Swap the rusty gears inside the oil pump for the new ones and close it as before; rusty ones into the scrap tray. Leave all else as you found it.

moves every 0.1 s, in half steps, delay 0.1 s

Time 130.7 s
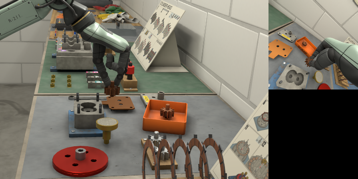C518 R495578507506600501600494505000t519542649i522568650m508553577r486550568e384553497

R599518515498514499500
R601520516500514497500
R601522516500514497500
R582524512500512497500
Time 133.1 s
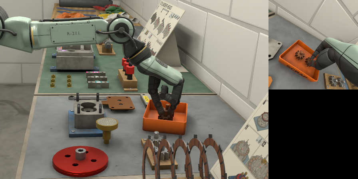C518 R528600512507600499599493489000t519543648i522568650m508554575r486552567e408543502

Rt500499500i501499499
R500500500t500499500i500500499
Rt500499500i500501500
Rt500499500
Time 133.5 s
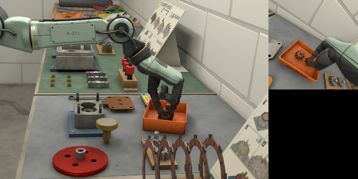C518 R528600512507600499599493489002t519541649i522569650m508554575r486552567e408543502

Rt500497500i499503500
Rt500494500i499506500m500499503r500498503
Rt500496500i499506500m500499505r500497507
Rm500499509r500497508
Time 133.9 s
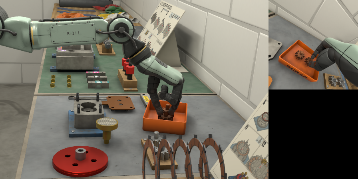C518 R528600512507600499599493489008t519537649i521574650m508553577r486551569e408543502

R498496499m500501506r500498508
R498476499m500500504
R497458490m500500503r500500503
R490458460500494500500m500500503r500500502
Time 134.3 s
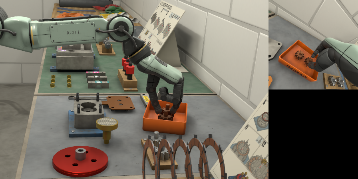C518 R528596512507600499599493489010t519536649i521576650m508553584r486548578e408543501

R481472426502488501500
R478488406502484501500m499500503
R476502399500484500500
R476506399500484500500m500500502
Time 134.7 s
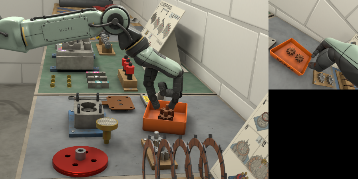C518 R524591495507600500600493498010t519535649i521576650m508553588r486548580e403546493

R477506405500484500500
R481506423500486500500m500500501
R487506445499490502500
R495502471
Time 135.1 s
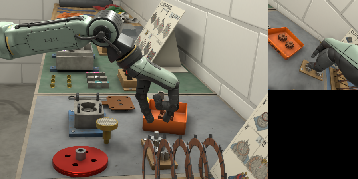C518 R519593477507600501599493509010t519535649i521576650m508553589r486548580e402546486

hold
R500500500500500500500
hold
hold
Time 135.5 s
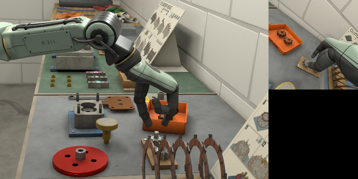C518 R519593474507600501599493511010t519535649i521576650m508552590r486548580e402546486

hold
hold
R499500502
hold
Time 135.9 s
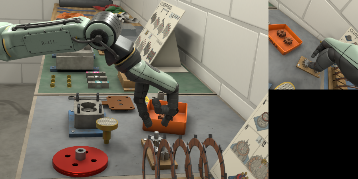C518 R519593474507600501599493510010t519535649i521576650m508552590r486548580e402546486

hold
hold
R502518501
R500534503
R500534503
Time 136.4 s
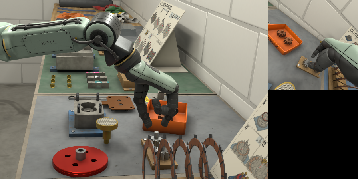C518 R519595475507600501599493510010t519535649i521576650m508552590r486548580e402546486

R499524502
R500512500
hold
hold
